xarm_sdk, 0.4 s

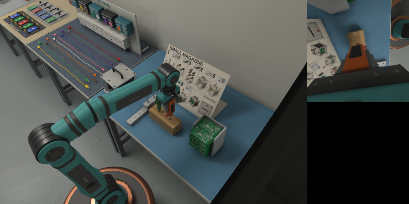R 516 -123 178, 0 0 -100, -99 12 0, 42. Base. Camera -100 -608 1142, 47 45 -76, 62 -78 -8
arm.set_servo_cartesian([516.4, -123.4, 178.1, 179.9, -0.1, -97.0])
arm.set_gripper_position(324)
base.move(0.0, 0.0, 0.0)

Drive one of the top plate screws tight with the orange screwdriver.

arm.set_servo_cartesian([512.8, -113.6, 272.5, 179.8, -0.2, -97.0])
arm.set_gripper_position(247)
base.move(0.2, 0.0, 0.0)
